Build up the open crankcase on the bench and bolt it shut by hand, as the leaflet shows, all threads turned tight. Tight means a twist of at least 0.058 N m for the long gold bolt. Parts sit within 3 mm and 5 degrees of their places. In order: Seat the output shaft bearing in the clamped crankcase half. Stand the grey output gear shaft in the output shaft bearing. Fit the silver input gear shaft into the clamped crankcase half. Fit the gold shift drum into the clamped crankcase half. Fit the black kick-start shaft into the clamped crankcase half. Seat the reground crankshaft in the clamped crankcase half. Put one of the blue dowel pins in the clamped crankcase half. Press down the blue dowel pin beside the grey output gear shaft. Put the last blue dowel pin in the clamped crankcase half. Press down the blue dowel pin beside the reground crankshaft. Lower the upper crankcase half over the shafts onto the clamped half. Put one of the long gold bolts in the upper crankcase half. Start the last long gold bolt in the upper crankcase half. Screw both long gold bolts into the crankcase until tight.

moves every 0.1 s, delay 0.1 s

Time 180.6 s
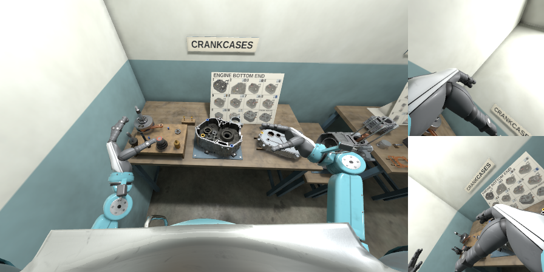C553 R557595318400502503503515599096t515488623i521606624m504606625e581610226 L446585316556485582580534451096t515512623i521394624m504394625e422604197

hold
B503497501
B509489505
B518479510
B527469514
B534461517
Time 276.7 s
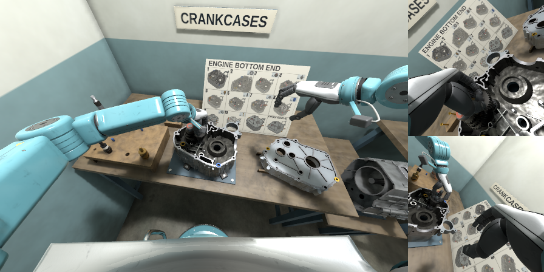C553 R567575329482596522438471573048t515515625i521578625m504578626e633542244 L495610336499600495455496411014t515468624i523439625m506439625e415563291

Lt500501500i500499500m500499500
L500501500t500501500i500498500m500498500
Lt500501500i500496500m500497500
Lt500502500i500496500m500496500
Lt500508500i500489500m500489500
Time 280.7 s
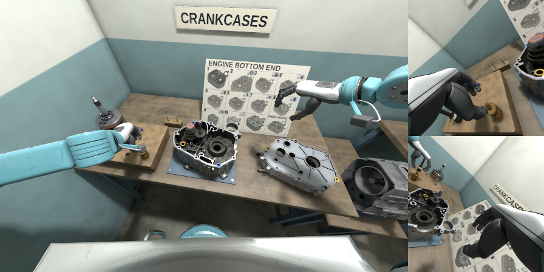C553 R567575329482596522438471573048t515515625i521578625m504578626e633542244 L437605318500599515526515405036t515479624i524428625m506427625e375560258

hold
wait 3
L500503501497500500500t500506500i500494500m500494500
L500507502494500500500
L499511502491500500500
L499515502489500500500
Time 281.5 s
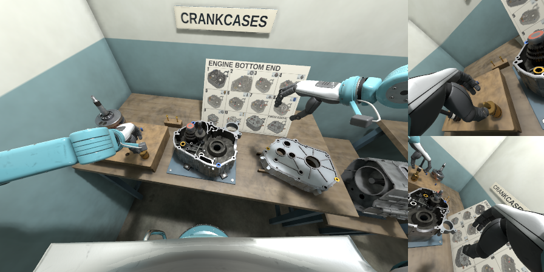C553 R567575329482596522438471573048t515515625i521578625m504578626e633542244 L437607318500600510526509404046t515483624i524423625m506422625e376560259

L499520501492500500500
L499522501496500500500
L500520500
L500515500
L500510500
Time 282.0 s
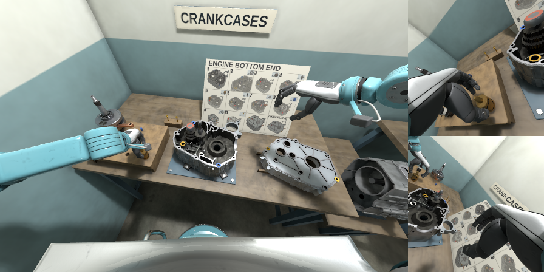C553 R567575329482596522438471573048t515515625i521578625m504578626e633542244 L436616318500600500526500404048t515484624i524422625m506421625e377563260

hold
L500501500
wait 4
Lt500495500i500505500m500505500
hold
Lt500495500i500505500m500505500
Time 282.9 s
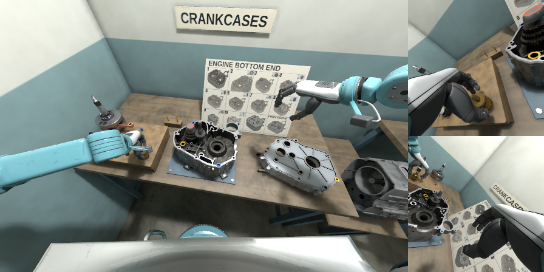C553 R567575329482596522438471573048t515515625i521578625m504578626e633542244 L436619318500600500526500404047t515484624i524423625m506422625e378564260

Lt500496500i500505500m500505500
Lt500496500i500505500m500505500
Li500505500m500505500
Lt500496500i500505500m500505500
Lt500501500i500505500m500505500
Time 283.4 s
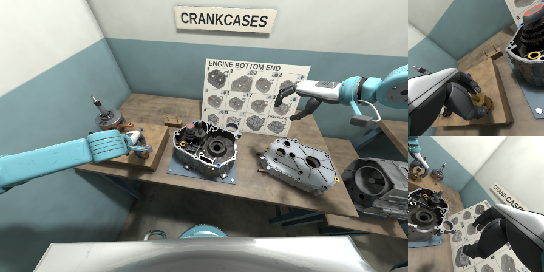C553 R567575329482596522438471573048t515515625i521578625m504578626e633542244 L436619318500600500526500404032t515478624i524431625m506431625e378564260

Li500505500m500505500
Li500505500m500505500
Lt500494499i500502499m500501499
Lt501483497i499505498m500504498
Lt502474493i498509497m500508496
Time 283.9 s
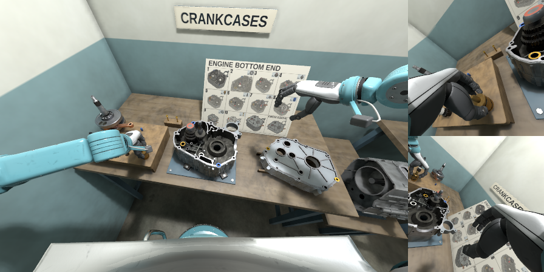C553 R567575329482596522438471573048t515515625i521578625m504578626e633542243 L436619318500600500526500404028t515479624i524436626m506436626e378564260

Lt502474492i498511496m500510495
L500498500i498513496m499512495
L500493500
L500484500
L500476500e497488503
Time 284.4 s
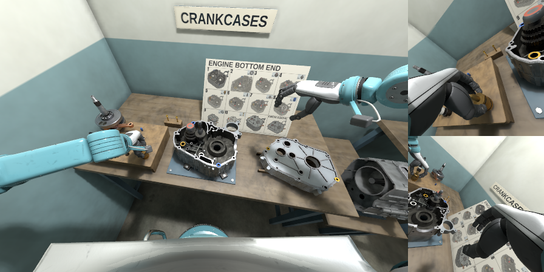C553 R567575329482596522438471573048t515515625i521578625m504578626e633542243 L436618318500600500527500404024t515475624i524436625m506436625e378564260

L501471501e498486506
L504469502
L513466505
L524462508
L533463511
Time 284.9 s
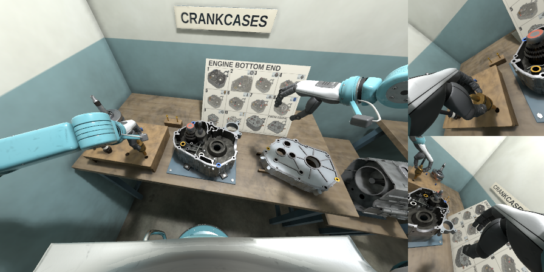C553 R567575329482596522438471573048t515515625i521578625m504578626e633542243 L437605318500600500527500404024t515474624i524436625m505436625e378558264

L540468514
L546477516e541496542
L550486516e545495539
L549498516e542493532
L545509515e539496524
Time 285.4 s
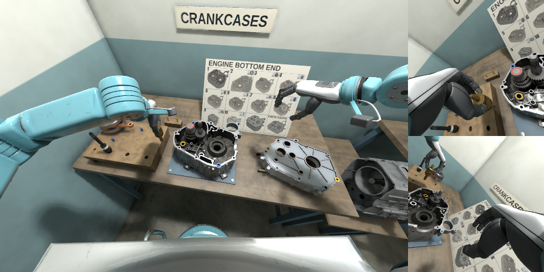C553 R567575329482596522438471573048t515515625i521578625m504578626e633542243 L460589326500600500526500404024t515474624i524436625m505436625e397557284

L534517512e530503515
L521521507e518509506
L510521504e508511500
L503518501e502509498
L500512500
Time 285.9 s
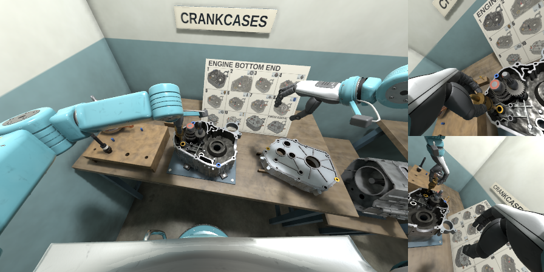C553 R567575329482596522438471573048t515515625i521578625m504578626e633542243 L476598331500600500527500404024t515474624i524436625m505436625e411559291

L500506500
L500501500
hold
hold
hold
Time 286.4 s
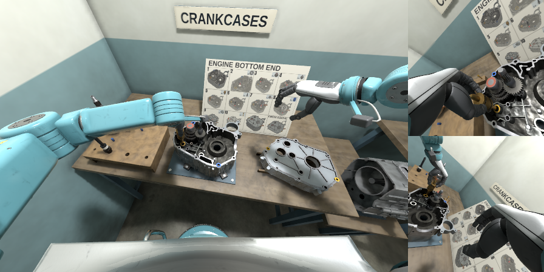C553 R567575329482596522438471573048t515515625i521578625m504578626e633542243 L476602331500600500526500404024t515474624i524436625m505436625e411560291

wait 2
L500502499
L499504499500500499500
L499505499
L500505500
L501507500
L501509500t503476493i498514496
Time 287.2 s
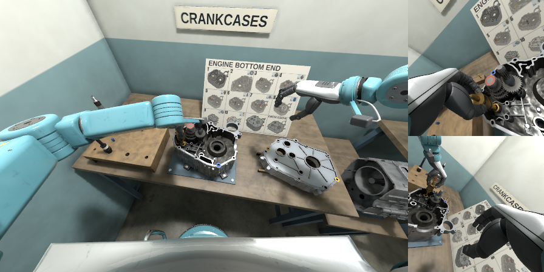C553 R567575329482596522438471573048t515515625i521578625m504578626e633542243 L476604331501600500526500404024t515474624i524436625m505436625e410562290

L500512500
L500514500
L500514500
L500512499
L500507499
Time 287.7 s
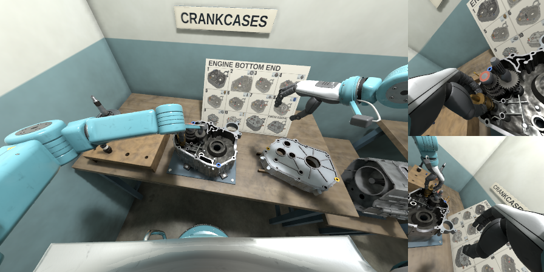C553 R567575329482596522438471573048t515515625i521578625m504578626e633542243 L476611331501600500526500404024t515475624i525436626m505436625e411565289

L500503500
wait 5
L499501500t501487497i498507498m500506498
Lt500499500i500501500m500501500
Lt500501500i500499500m500499500
Lt500501500i500498500m500498500
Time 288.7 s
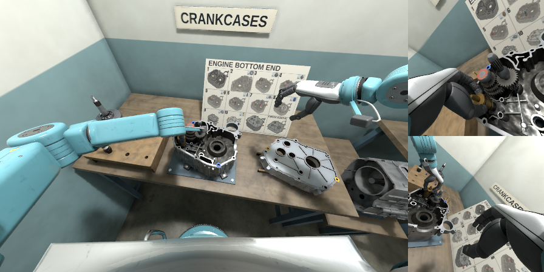C553 R567575329482596522438471573048t515515625i521578625m504578626e633542244 L476613331501600500526500404025t515476625i525436626m505436625e411566289

Lt500501500i500498500m500498500
Lt500502500i500497500m500497500
Lt500507499i500489499m500492500
Lt500507500i499490500m501491500
Lt500503500i499493500
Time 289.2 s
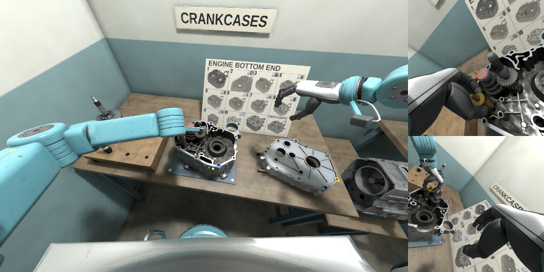C553 R567575329482596522438471573048t515515625i521578625m504578626e633542244 L476613331501600500526500404034t515480624i525431626m505431625e411566288

hold
L501495500
L501486500
L500478500e499487505
L499473500501500500500
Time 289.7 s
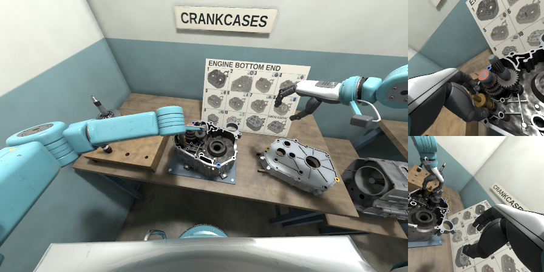C553 R567575329482596522438471573048t515515625i521578625m504578626e633542244 L476610331501600500526500404044t515483624i524424626m506424625e411565289

L495472499503501499500
L488474498507502498500
L480476497511504498500
L473477496515507499500
L468478495516509501500
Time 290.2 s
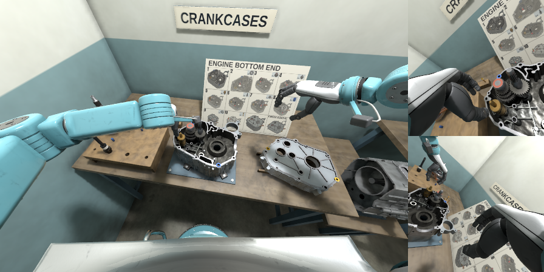C553 R567575329481596522438471573048t515515625i521578625m504578626e633542244 L471597331503599510523509403044t515483624i524424626m506424625e404559288

L464480494515510503500e455486469
L461482494513511505500e455483463
L459483495512513507500e455483455
L457485495509514509500e458481449
L454487495506514510500e462478444
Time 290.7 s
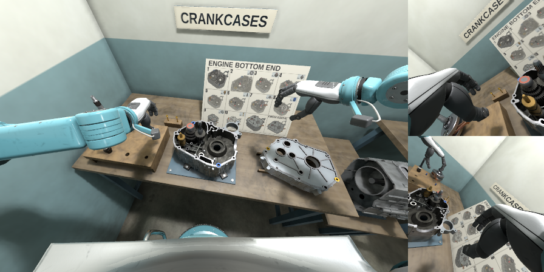C553 R567575329481596522438471573048t515515625i521578625m504578626e633542243 L452586329502594535503535406044t515483624i524424626m506424625e380552270

L453489496504514511500e467476441
L453492496504514511500
L453495496503514511500
L453498495502514512500
L454501496500515512500
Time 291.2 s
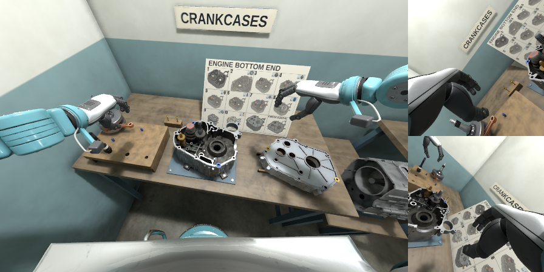C553 R567575329481596522438471573048t515515625i521578625m504578626e633542244 L427581327494590544471540413044t515483624i524424626m506424625e365541240

L454505496497515511500
L456507497494514508500
L461509498491513505500
L467512499488511502500
L473514500486508499500
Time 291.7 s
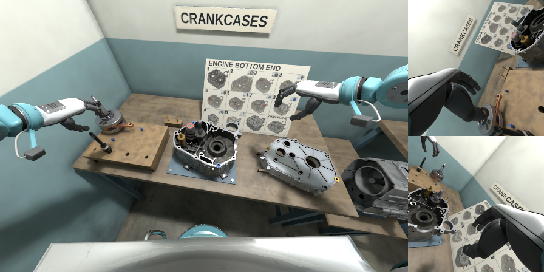C553 R567575329482596522438471573048t515515625i521578625m504578626e633542244 L403583325490591539444527421044t515483624i524424626m506424625e363536224

L481514500487506497500
L489512500490503497500
L495509500494501498500
L498505500497500499500
hold
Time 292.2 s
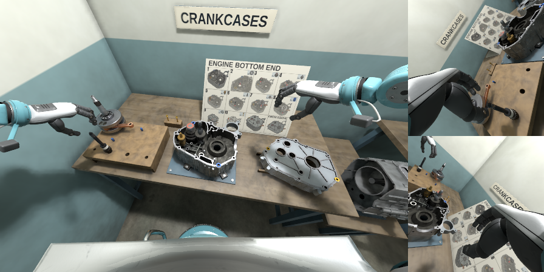C553 R567575329482596522438471573048t515515625i521578625m504578626e633542243 L394590325496598522438515423044t515483624i524424626m506424625e363537228

hold
hold
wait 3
L499503500497500499500t500495500i500505500m500504500
L499505501495500497500t500494500i500506500m500505500
L498508503492500496500i500506500m500505500
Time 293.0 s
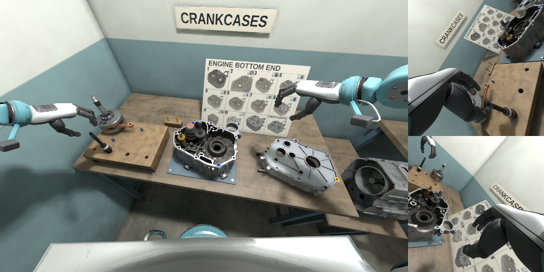C553 R567575329482596522438471573048t515515625i521578625m504578626e633542244 L394590325496598521438514422044t515483624i524424626m506424625e363537229

L497511503491500496500t500499500i500502500m500501500
L498516503492500496500t500494499i500504499m500503499
L499519502494500497500t500498500i500502500m500502500
L499521500496500499500t500495499i500504499m500503499
L499522500t501487497i499507499m500506499
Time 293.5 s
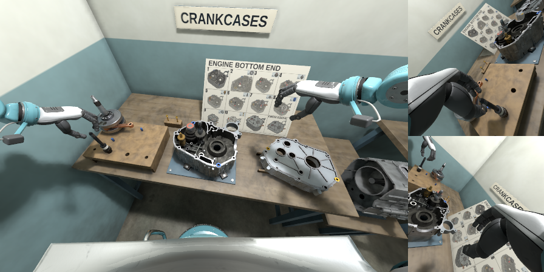C553 R567575329482596522438471573048t515515625i521578625m504578626e633542244 L393598325504600506439507421028t515474624i524432625m506431625e364540235

L500522500t500501500i500499500m500500501
L500521500m500499501
L500517500t499507502
L500513500
L500508500
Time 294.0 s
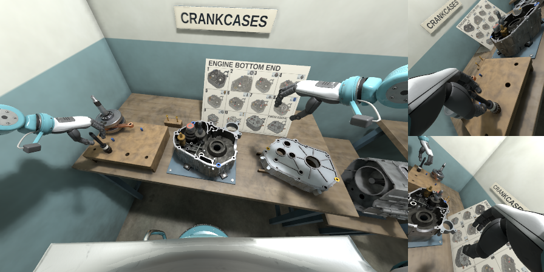C553 R567575329482596522438471573048t515515625i521578625m504578626e633542244 L393608325504600504439506421027t515474624i524432625m506432625e365543238

L500504500
hold
hold
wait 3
Lt500493500i500504500m500505500
hold
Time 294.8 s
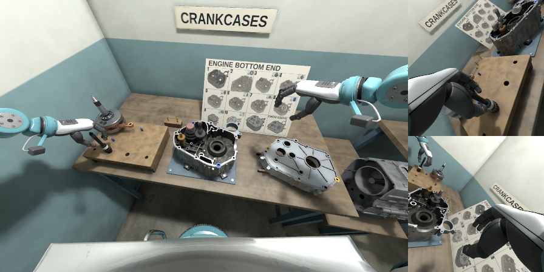C553 R567575329482596522438471573048t515515625i521578625m504578626e633542244 L393611325504600505439506421028t515475625i524432625m506432625e365543238

Lt500493500i500505500m500505500
Lt500494500i500505500m500505500
Lt500495500i500505500m500505500
Lt500495500i500505500m500505500
Lt500495500i500505500m500505500
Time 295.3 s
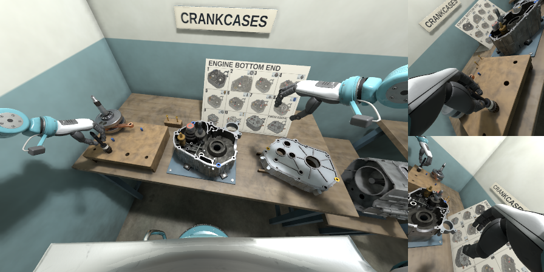C553 R567575329482596522438471573048t515515625i521578625m504578626e633542244 L393611325504600505439506421010t515465625i524439625m506441625e365543238

Li500505500m500505500
Lt500500499i499500500m500505500
Lt500495498i499502499m500501499
Lt501490497i499503498m500501498
Lt501488497i500505498m500501498
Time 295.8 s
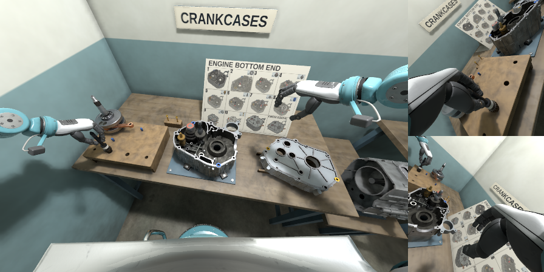C553 R567575329482596522438471573048t515515625i521578625m504578626e633542244 L393611325504600505439506421006t515463625i524442626m506445626e365543238

L500497500m500503499
L500493500t501491498
L500486500i498506499
L500479500i498507498
L501474500
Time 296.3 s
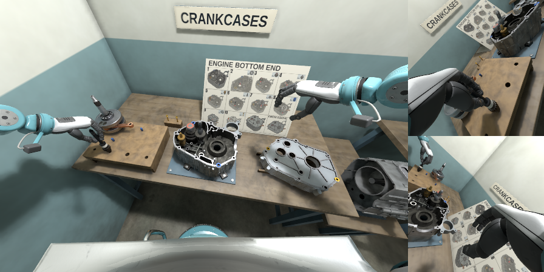C553 R567575329482596522438471573048t515515625i521578625m504578626e633542243 L393607325504600505439506421003t515460625i525441626m506445625e365543237

L504472500t502490496i498508497m500503498
L511471499t502489496
L523469498
L533469497
L541470497i498508497
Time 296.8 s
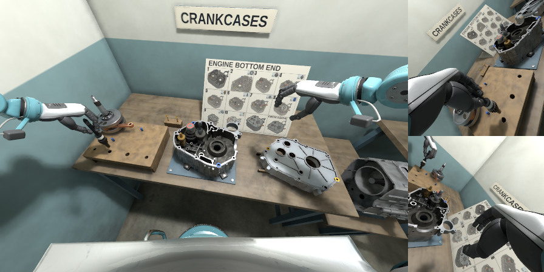C553 R567575329482596522438471573048t515515625i521578625m504578626e633542244 L398593325504600505439506421002t515461624i524441626m507446624e364540236

L545473497
L548477496e502497515
L549480496
L551483496
L552487497500500499500
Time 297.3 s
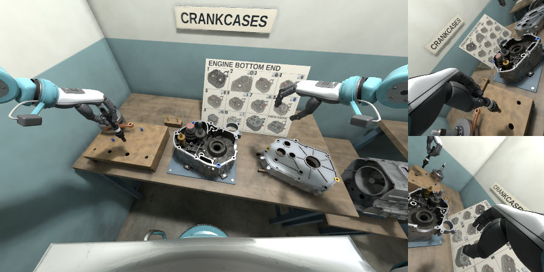C553 R567575329482596522438471573048t515515625i521578625m504578626e633542244 L422580323503600505439506421002t515461624i524441626m507446624e365539242

L552489497
L552491496
L552493496
L553496496e522498540
L553499496
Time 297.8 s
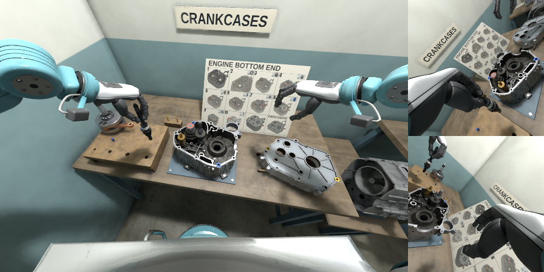C553 R567575329482596522438471573048t515515625i521578625m504578626e633542244 L452574321504600505439506421002t515461624i524441626m507446624e372540260

L553502496
L552505496
L551509496
L551514496e539506534
L547518496
